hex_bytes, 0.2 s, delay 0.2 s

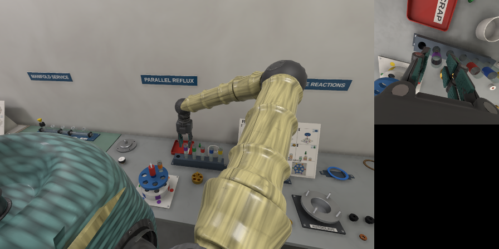R -33 623 787, 0 100 0, 98 0 -20, 37. Base. Camera 789, -2 54 84, 100 4 0

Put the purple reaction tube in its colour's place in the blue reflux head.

80480086B800800800AA9800800800
